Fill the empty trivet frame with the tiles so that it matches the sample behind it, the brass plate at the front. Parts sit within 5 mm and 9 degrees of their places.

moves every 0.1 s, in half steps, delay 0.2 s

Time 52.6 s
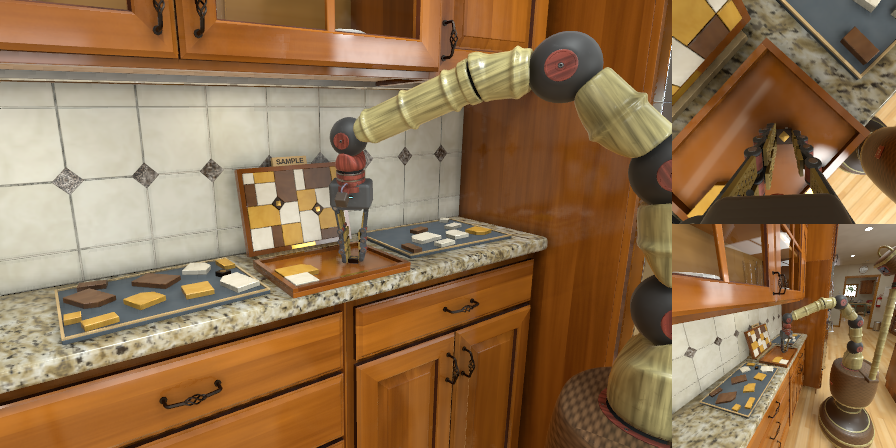C514 R511579502504598519597500477024e595482437

hold
R502498501500500500510
R502498501500500500507
hold
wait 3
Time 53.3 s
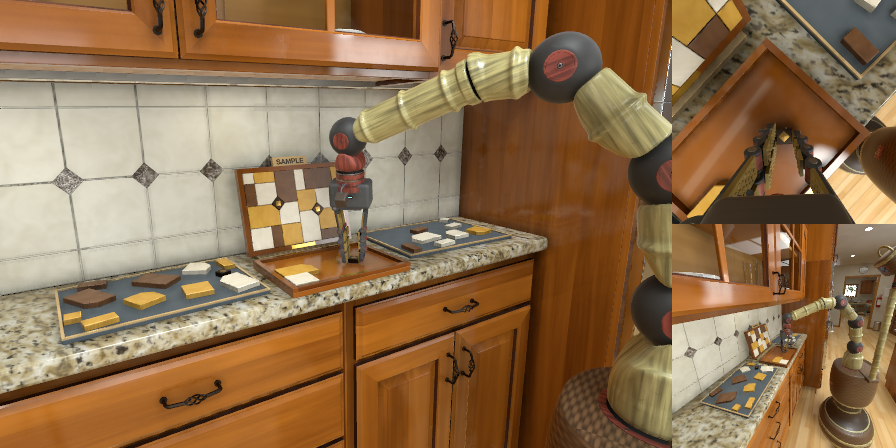C514 R510579502504598519597500477025e595482438

R504488499
R504472499
R507466503
R514474507498502500500
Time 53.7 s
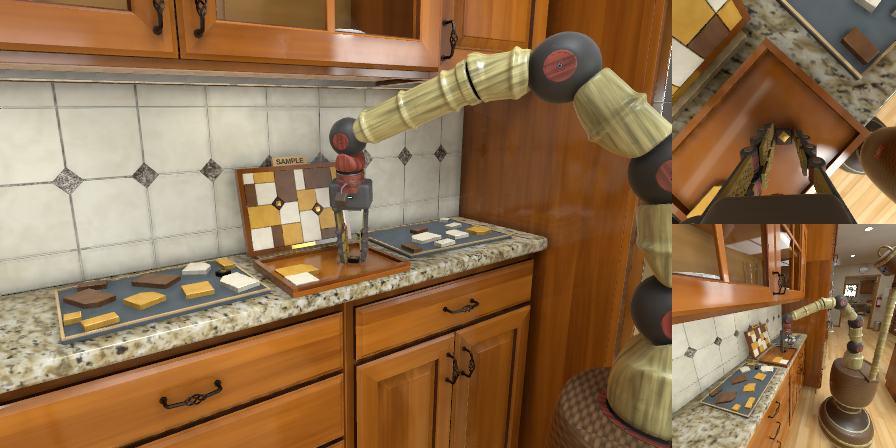C514 R511579502504598519597500477031e595482438

R528486516498506500500
R543486525498510500500
R564486537496512501500
R581486547494516501500
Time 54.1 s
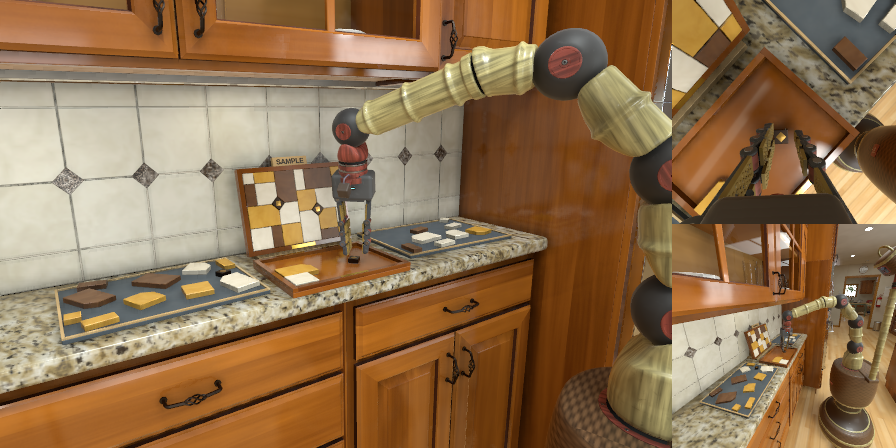C514 R513574503504598518597500476031e597481437

R592490559495518503500
R593492565494520501500
R590494571494520501503
R586496579494520501500
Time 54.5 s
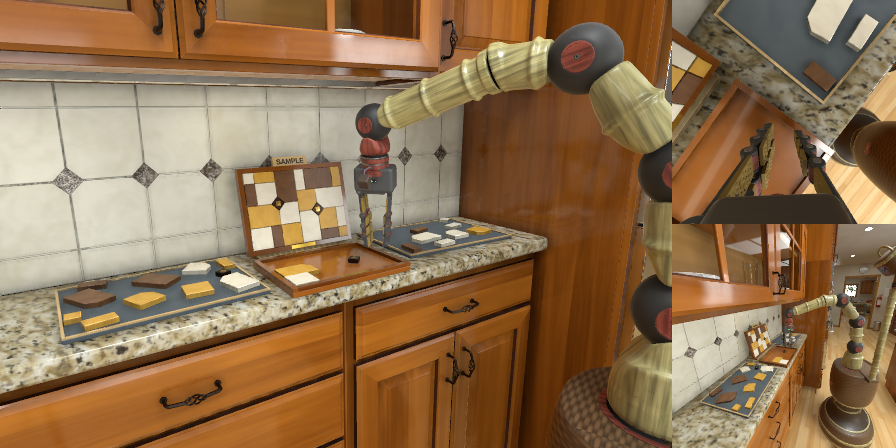C514 R527572512505599514594501466031e605478439

R579498584494520501500
R574496590495520503500
R565496594497520503504
R558498599497520503500
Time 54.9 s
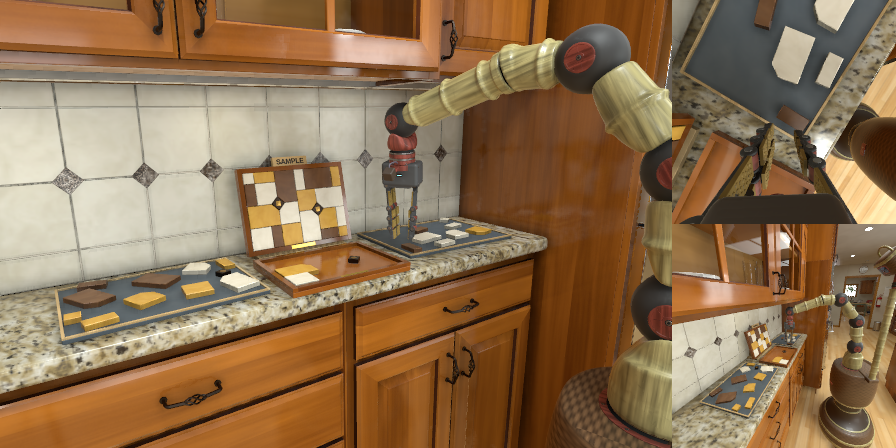C514 R545572528505600509588500453031e609479445

R546500602497520503500
R539502606497520503500
R532502603497518503500
R525504597497516503500
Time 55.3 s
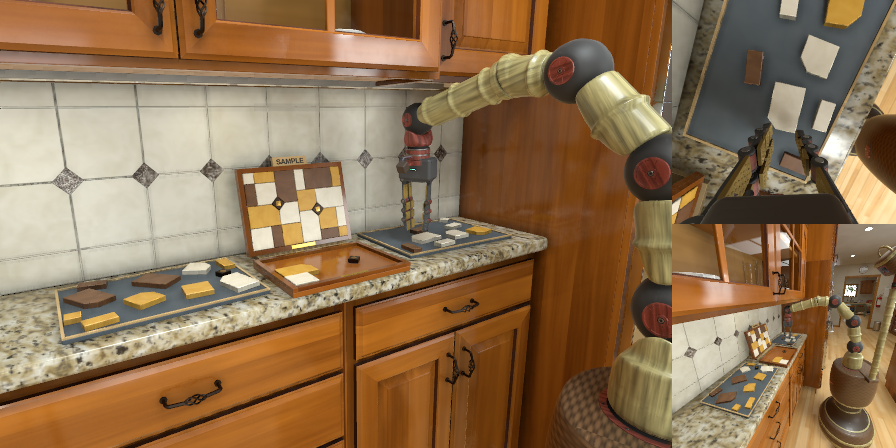C514 R556572548503600504580500441035e610483457

R517506582499514502500
R511510565500512502500
R506510544500508502500
R504508526500506502500
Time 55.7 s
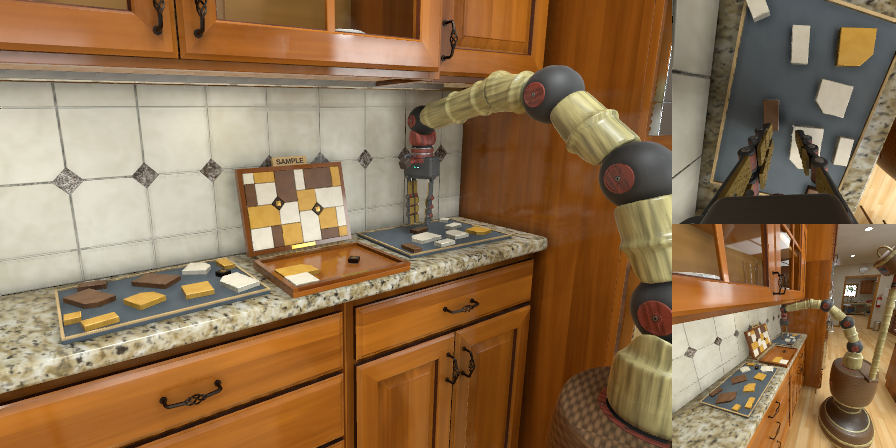C514 R562573568501600500573500432035e608492474

R503506512
hold
hold
hold
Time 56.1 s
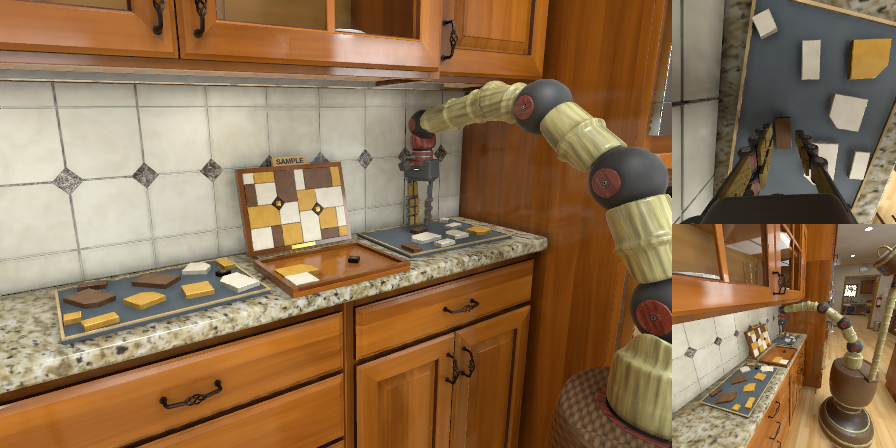C514 R563576575500600500569500428035e607496480

hold
hold
R499496494
hold
R499496494
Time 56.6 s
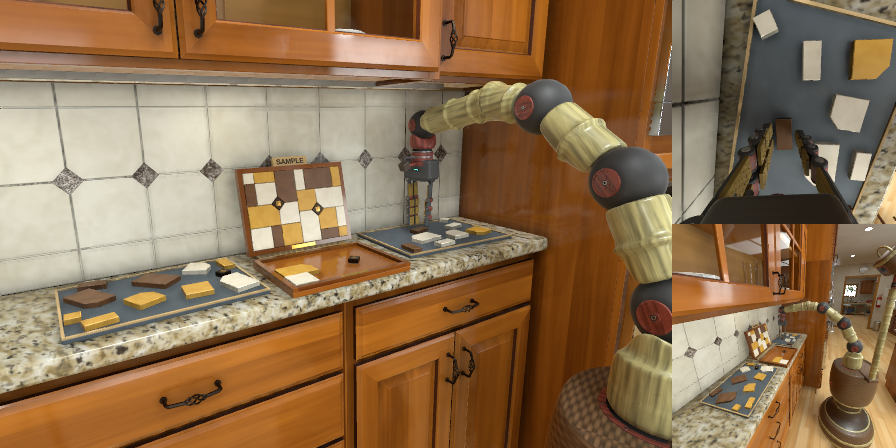C514 R563576576500600500570500428035e607496480

hold
hold
R500502498
R500506498
R500512498
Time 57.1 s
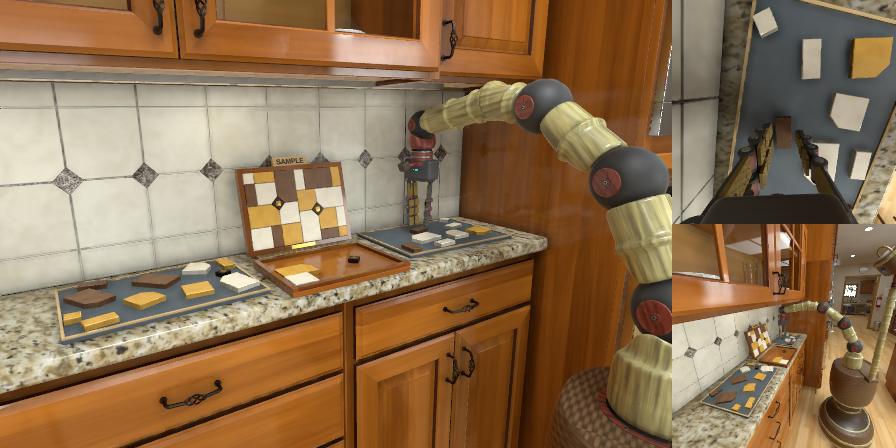C514 R562576575500600500570500428035e607496480

R500512498
R501510496
R501504496
hold
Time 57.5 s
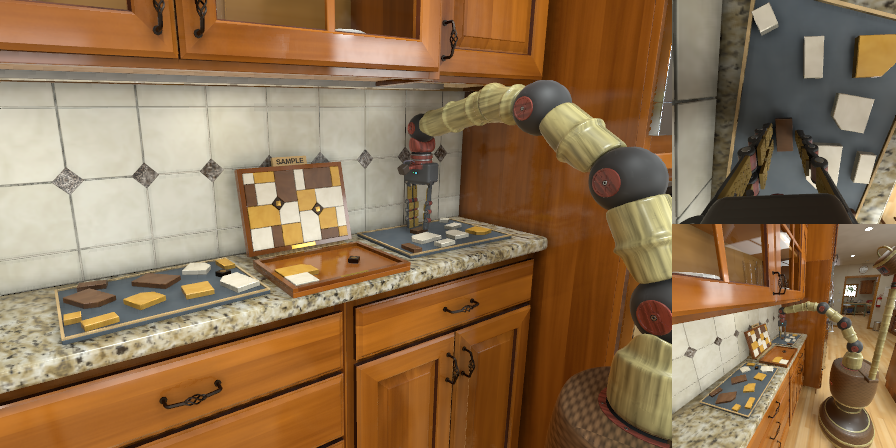C514 R562579575500600500570500428035e606497480

hold
R500498498500500500488
hold
hold
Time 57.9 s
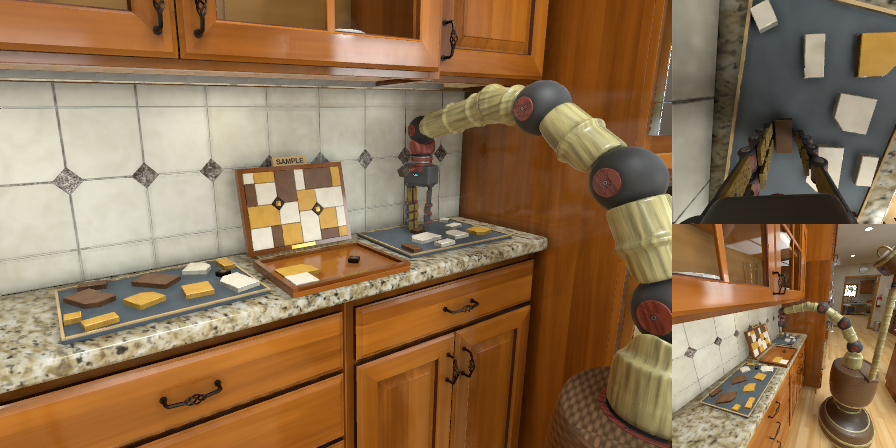C514 R562580575500600500570500428035e607497480

hold
hold
hold
R501490498
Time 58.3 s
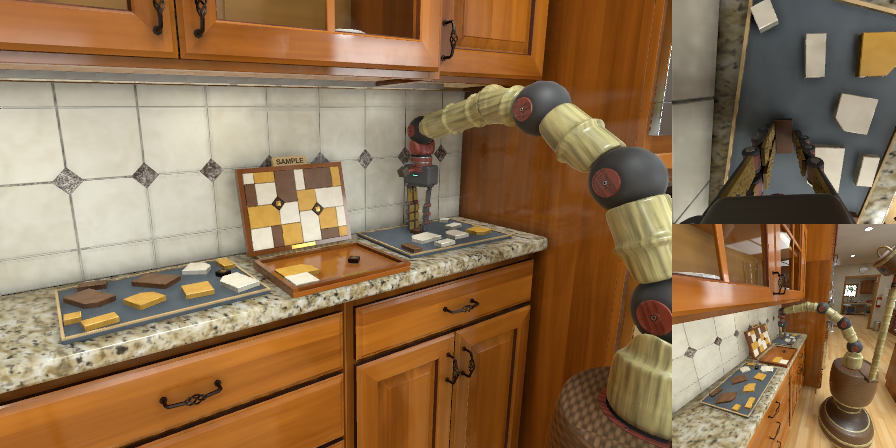C514 R562580575500600500570500428027e606497480

R501478496
R500468492500500500495
R496462484
R489466472500502500500
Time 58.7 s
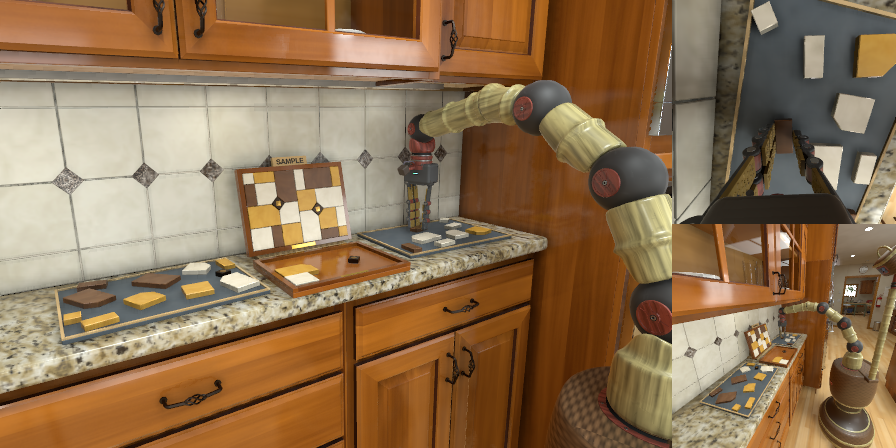C514 R562578575500600500570500428026e607497480

R481476453500504500500
R476486432500506500500
R470490415500506500500
R467490403500506500500
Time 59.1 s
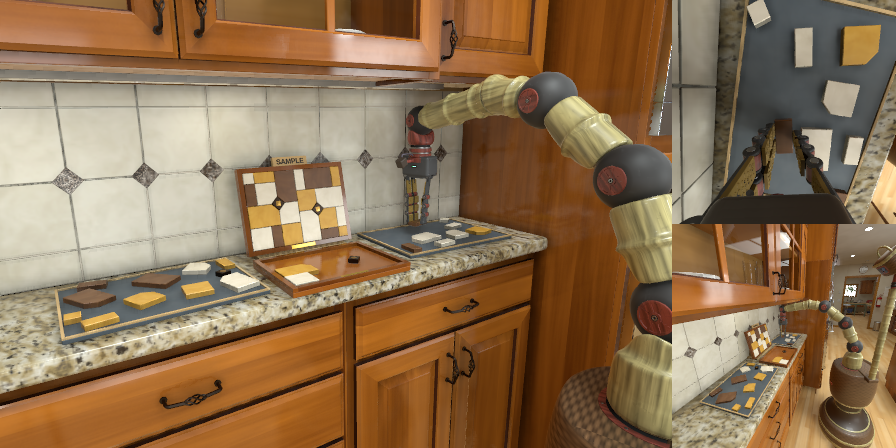C514 R559573569500600500568500427026e607493476

R465494393500506500500
R465496393498508500500
R467496393498508500500
R467496393498508500500
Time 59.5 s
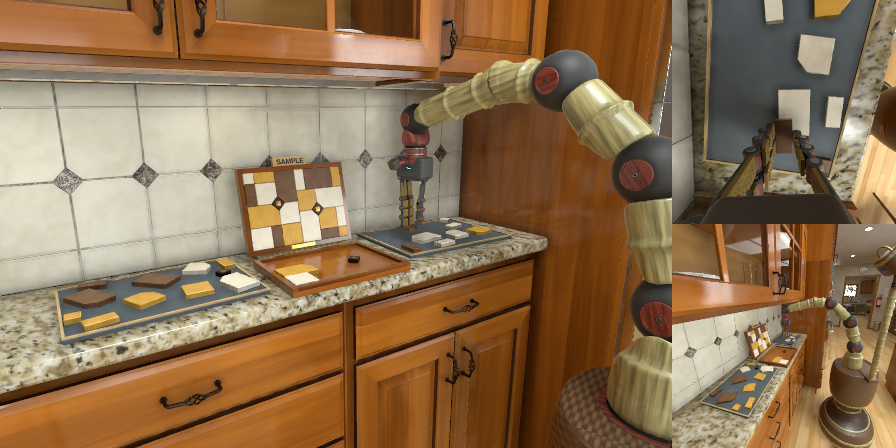C514 R553572549500600501565501424026e608485462

R465496393498506500500
R463496394498508500500
R461496394498508500500
R460498396498508500500
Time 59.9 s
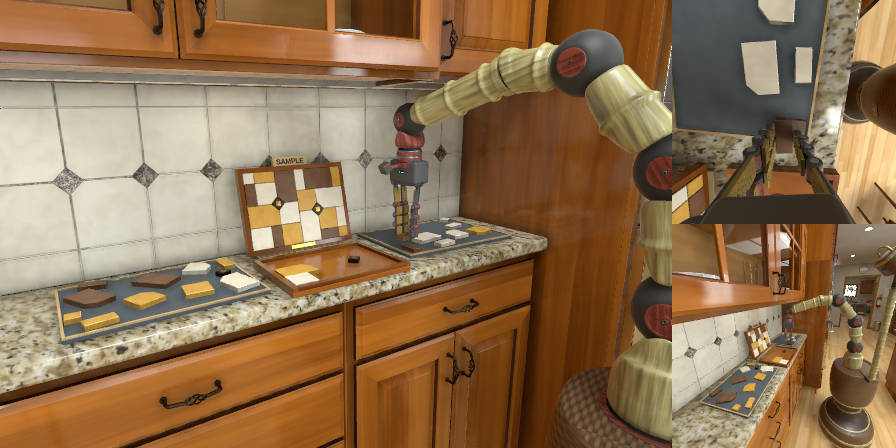C514 R545572528500600501561500421026e610479449

R456498399498506500500
R452498407498506500500
R450500415498506500500
R453500431498506500500
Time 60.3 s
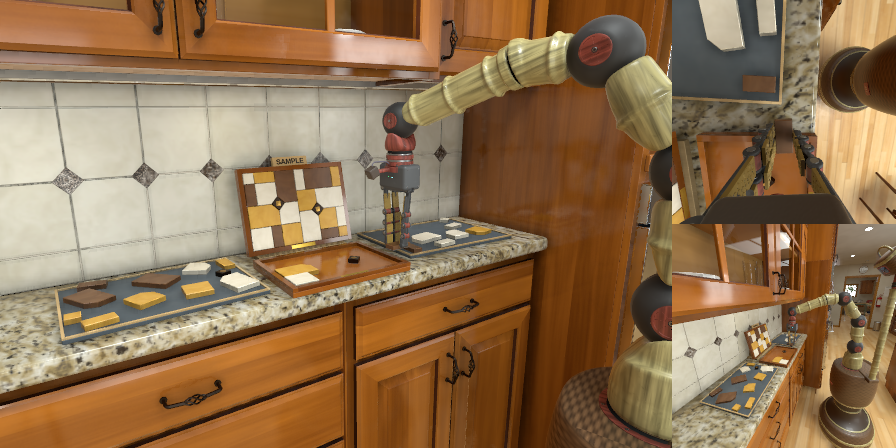C514 R536572507501600501557500418026e611476438

R461502447499504502500
R471502466499504502500
R483502479
R492500492
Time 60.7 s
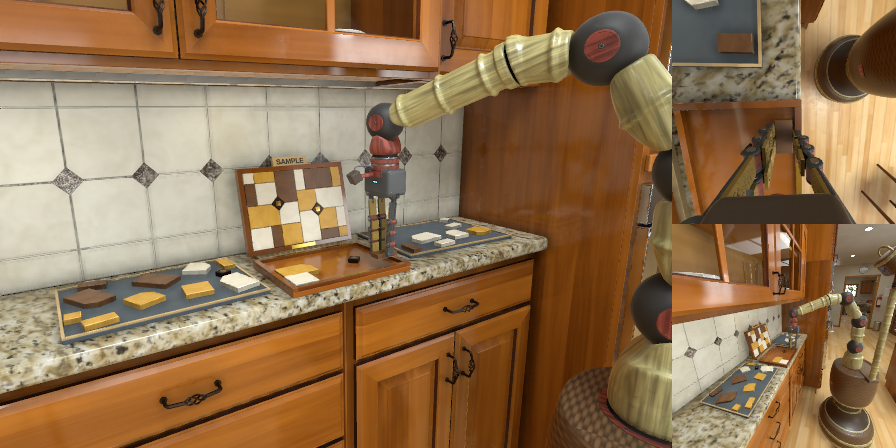C514 R527573493500600501554500416026e609476434

hold
R502498500
hold
hold
hold
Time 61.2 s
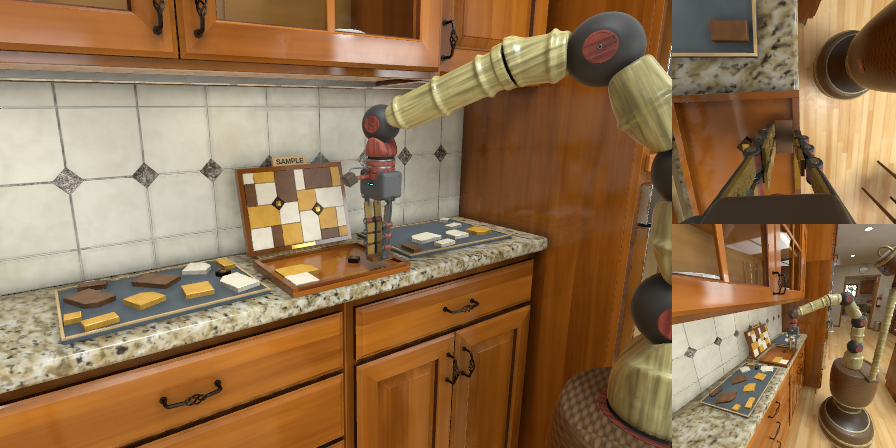C514 R525574492500600500553500415026e608476433

hold
R504496501
R505496503
R505496503
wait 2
R502500500
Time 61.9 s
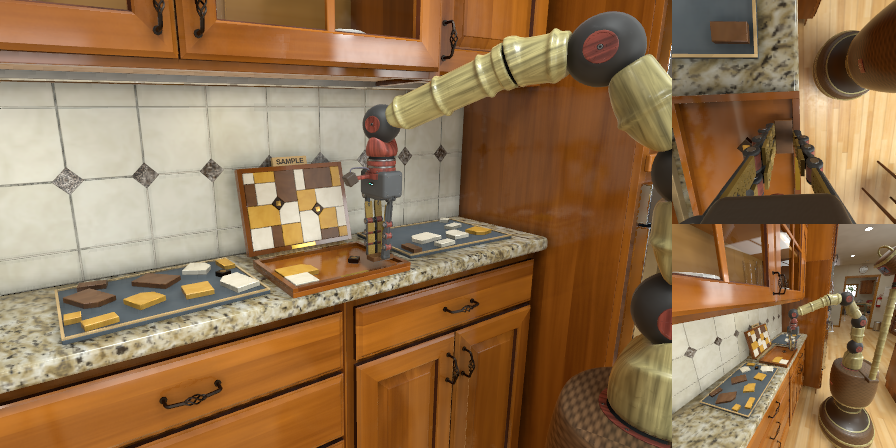C514 R525574492500600500553500415026e608476433

R504504499
R504506499
R504508501
R502512500
R504514499
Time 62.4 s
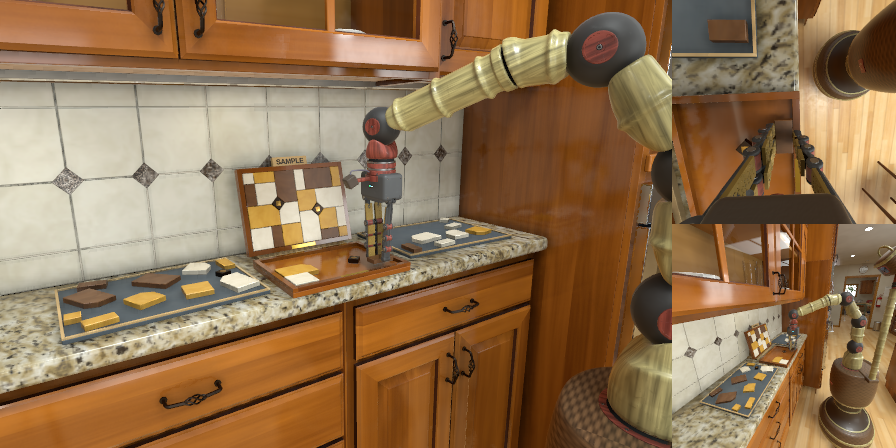C514 R525575492500600500553500415026e608476433

R503510497
hold
hold
hold
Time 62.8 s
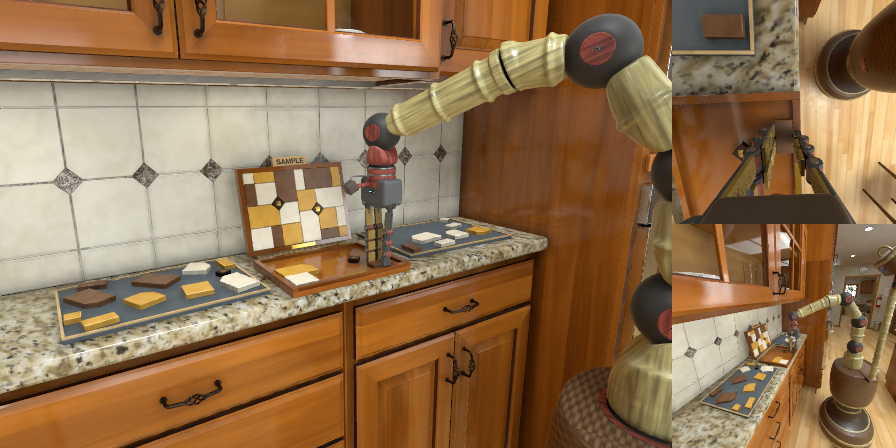C514 R525578492500600500553500415026e608477434

hold
R504498499500500500510
R504498499500500500507
hold
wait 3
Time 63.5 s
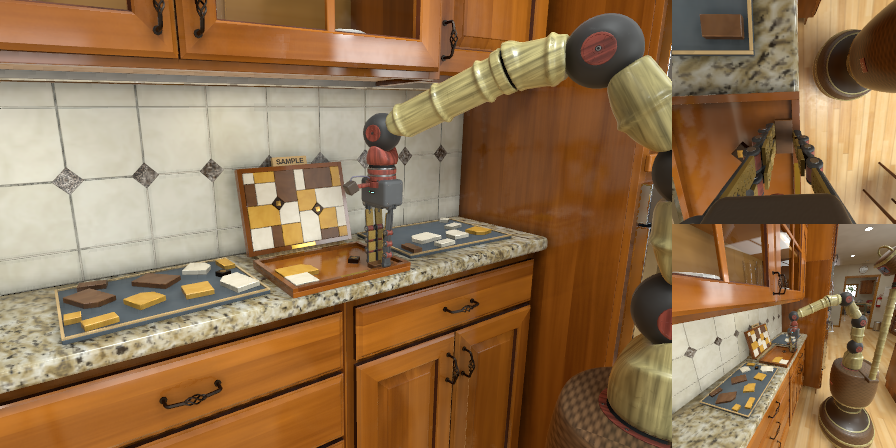C514 R526578491500600500553500415026e608477434

hold
hold
R502492501
R502484501
R505478505
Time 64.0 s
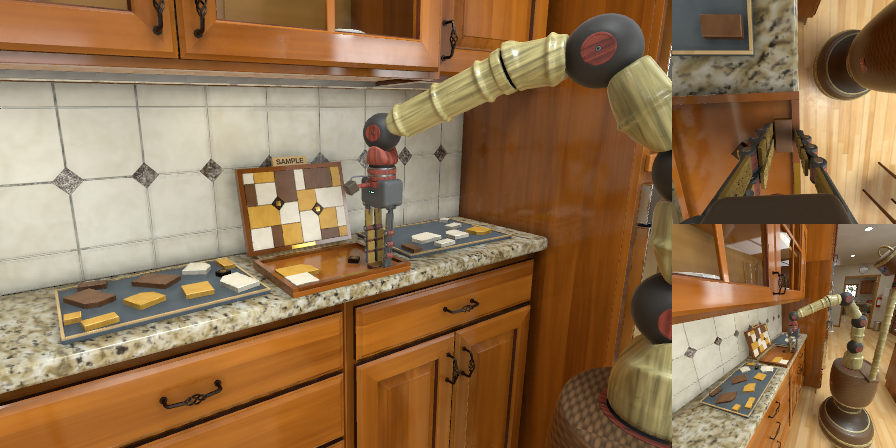C514 R526578491500600500553500415033e608477434

R512476509
R523476519
R536476533
R550478548500498500500
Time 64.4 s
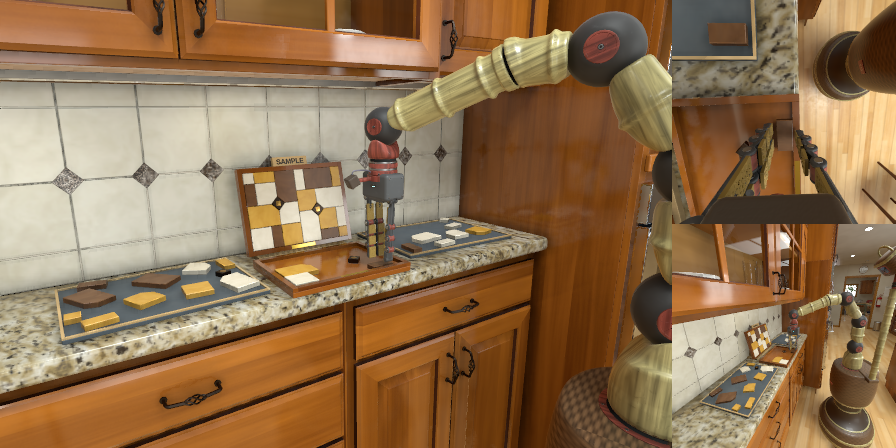C514 R527574493500600500553500415033e609476433

R563482561
R572486572500496500500
R577488577
R580492578502498500503
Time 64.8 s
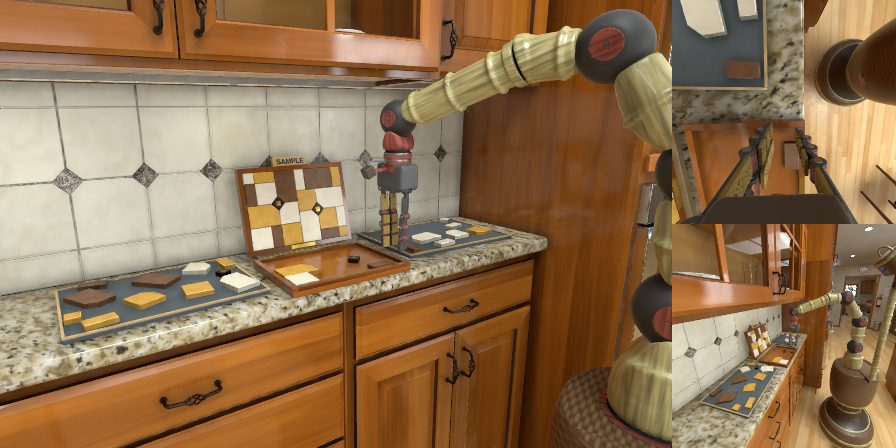C514 R537571503500600500554500416033e612475435

R579496576502498500503
R579498576501496498503
R579500576501496498503
R577506575
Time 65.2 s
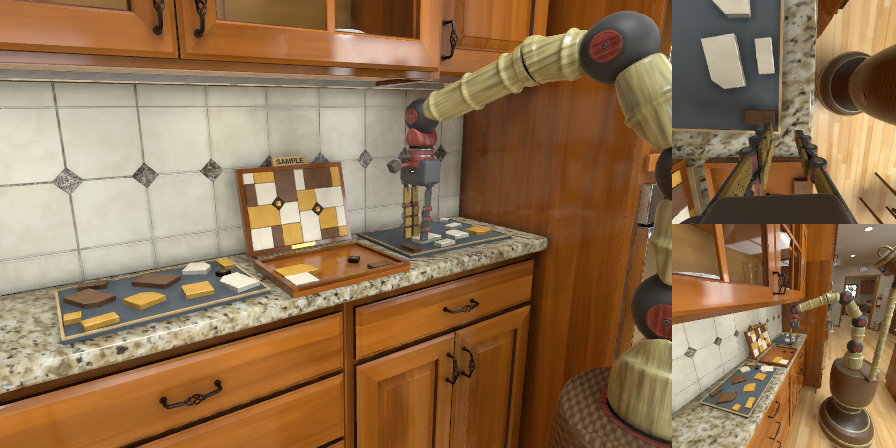C514 R553570518499600500556500417033e616475438

R571510568502498500500
R560512556
R547516544
R532518532
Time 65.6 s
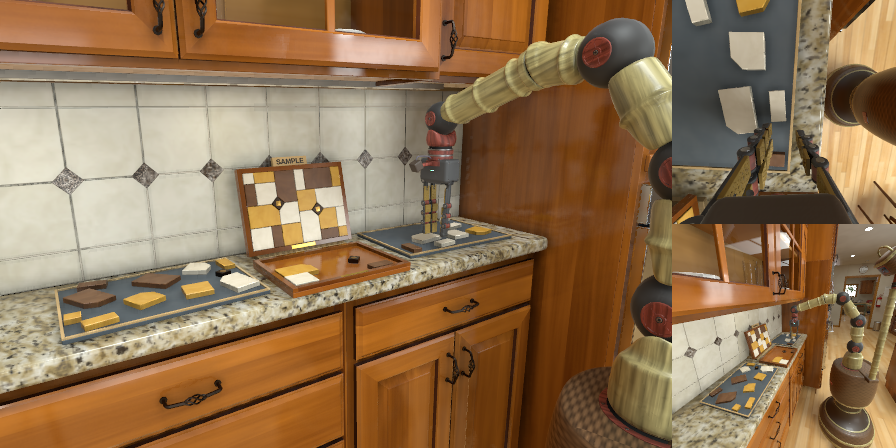C514 R568572533499600500557500418036e619476444

R521516520501498498500
R510508508
R504502501
hold
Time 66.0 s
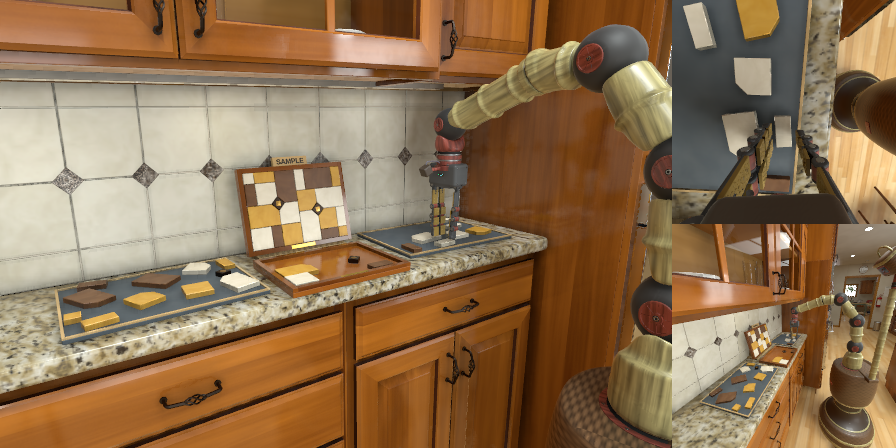C514 R574576540500600500558500418036e619478449

hold
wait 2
R499496494
hold
hold
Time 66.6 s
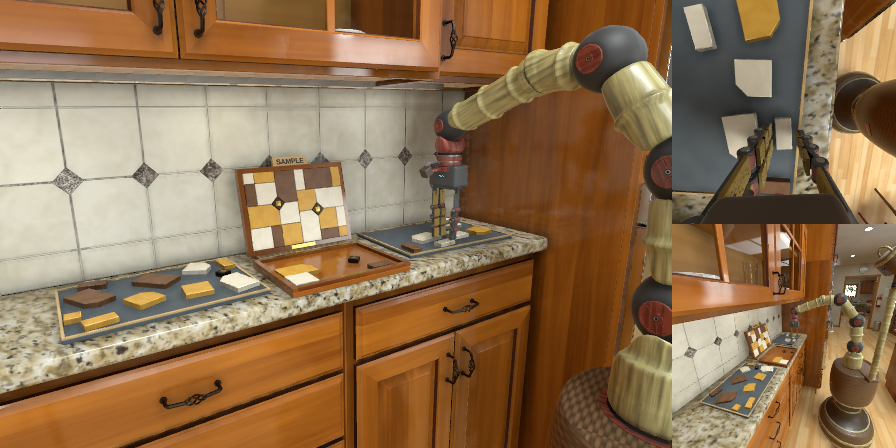C514 R574576540500600500558500418036e619478449

hold
R500504500
R500510502500500502500
R502514501
R502514500
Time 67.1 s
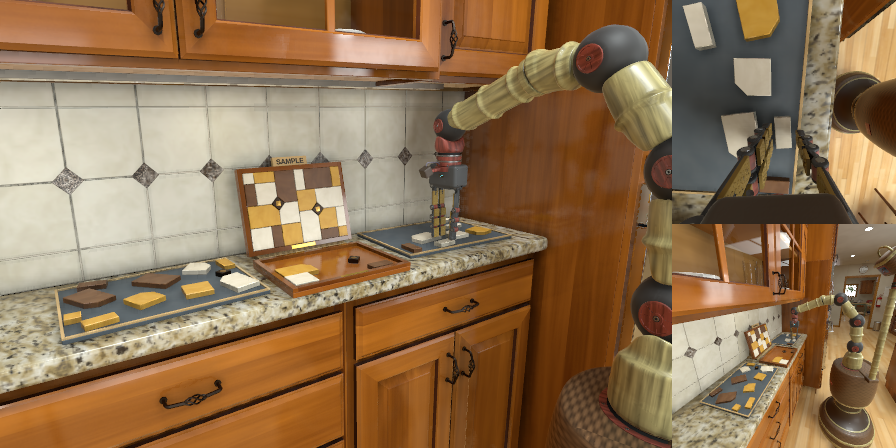C514 R574576539500600500558500418036e619478449

R501510498
R500506498
R501502498
hold
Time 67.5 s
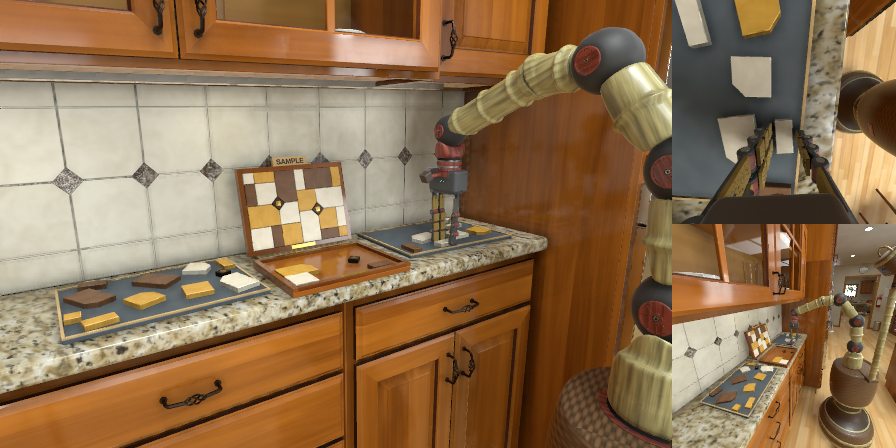C514 R574580540500600500558500419036e619478450

R501496498
R501496498500498500487
hold
hold
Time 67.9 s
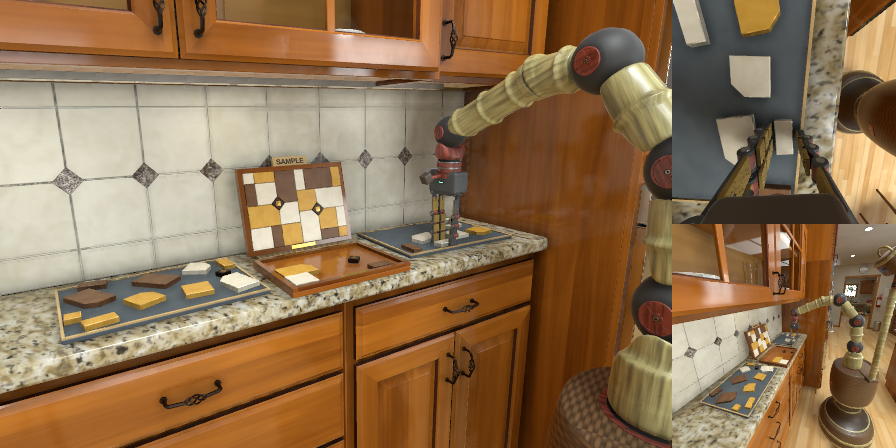C514 R574580540500600500558500419036e619479450

hold
hold
hold
hold
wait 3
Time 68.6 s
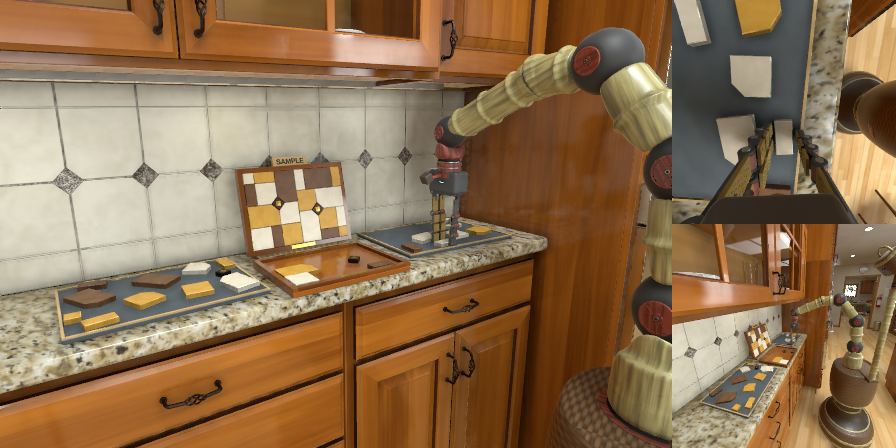C514 R574580540500600500559500419032e619479450

R500496498
R500486498
R500474498500500500495
R495466495500498500500
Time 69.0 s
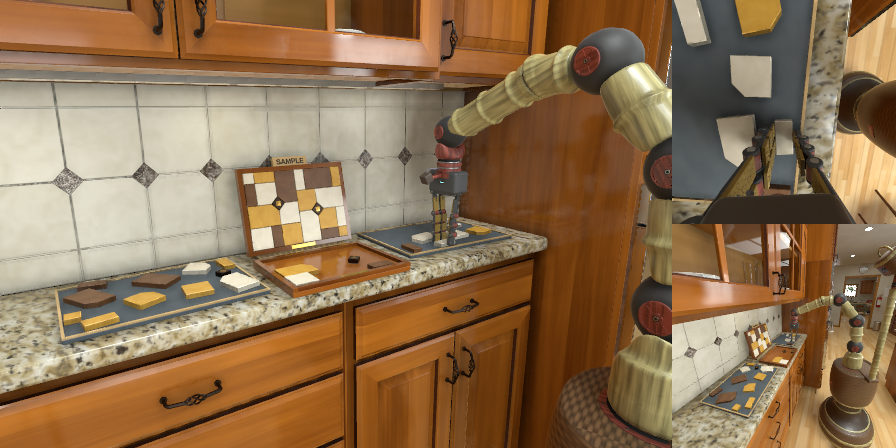C514 R574580540500600500559500419026e619479450

R488468493500494500500
R475476487500488500500
R463484484500480500500
R449490475500472500500
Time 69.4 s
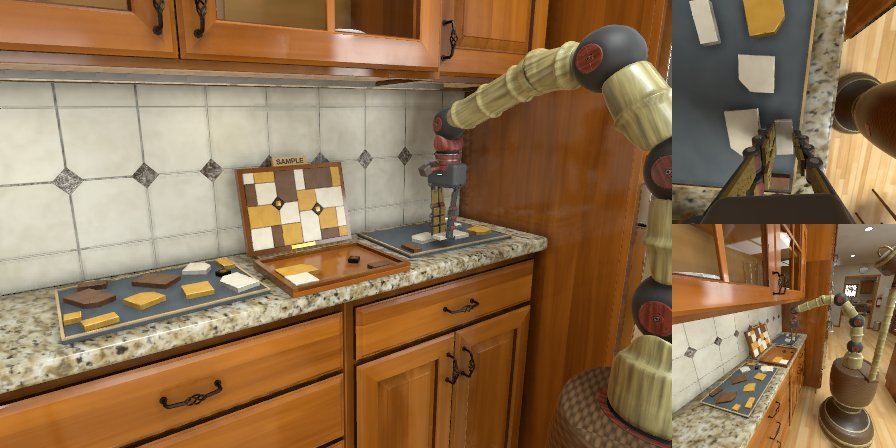C514 R572575539500600500561500421026e619478449

R439494467500468500500
R433494460500464502500
R433496458500462502500
R434494456500462502500
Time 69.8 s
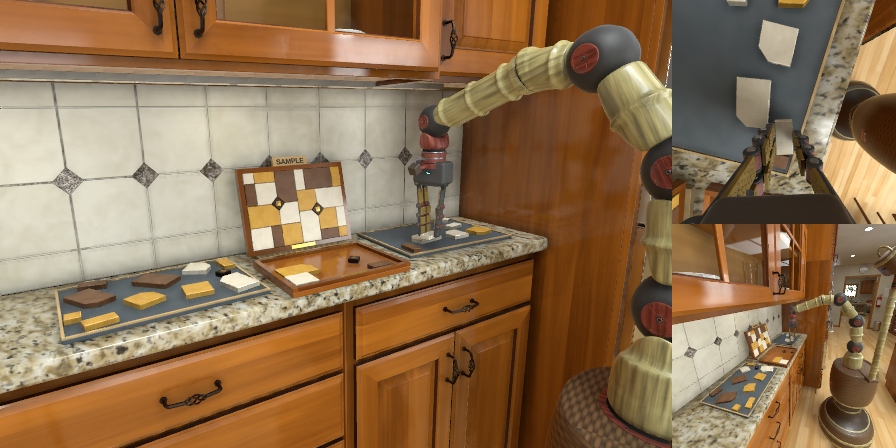C514 R561573534500600500575500434026e616478448

R434496456500462500500
R434496456500462500500
R434498456500462500500
R434498456499462502500
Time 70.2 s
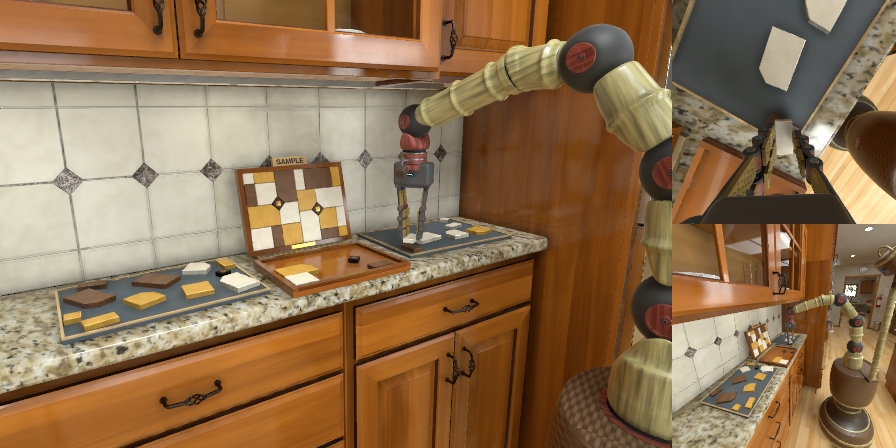C514 R547573526500600501590500457026e612478446

R433496458499462502500
R432496462499462502500
R429496467500462500500
R428498474500462500500
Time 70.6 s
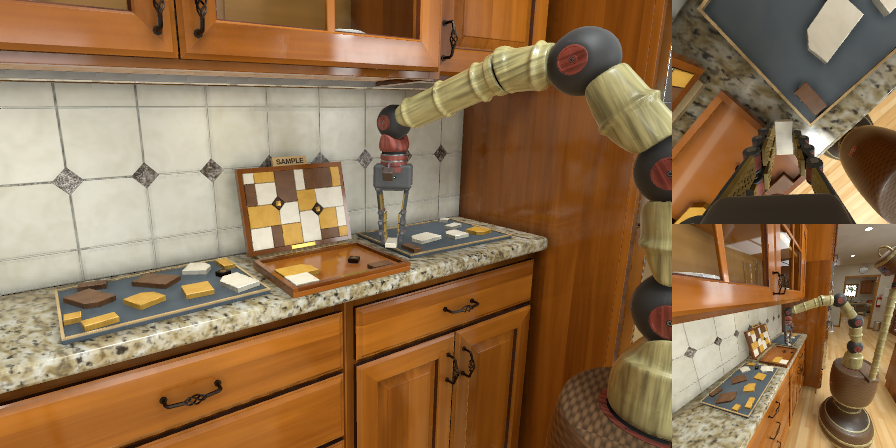C514 R533573517500600500598500482026e607479445

R426496480500462502500
R427498486500462502500
R424498491500462502500
R423498497500462502500
